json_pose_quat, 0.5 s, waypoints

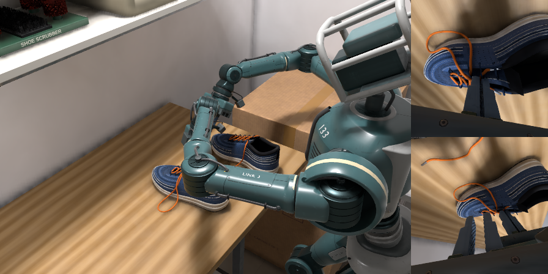R 523 -109 162, 20 57 -80, -89 45 10, 14. L 519 21 112, 22 25 -94, -74 67 0, 2. Base. Camera 24 884 919, 37 -73 -57, -90 -43 -3
{"right": {"position": [0.523, -0.109, 0.162], "rotation": [0.244, -0.484, 0.815, 0.205], "gripper": 0.014}, "left": {"position": [0.519, 0.021, 0.112], "rotation": [0.153, -0.401, 0.901, 0.069], "gripper": 0.002}, "base": [0.000, 0.000, 0.000]}

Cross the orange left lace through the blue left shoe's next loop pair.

{"right": {"position": [0.523, -0.109, 0.163]}, "left": {"position": [0.521, 0.022, 0.122], "rotation": [0.150, -0.389, 0.906, 0.066], "gripper": 0.009}}
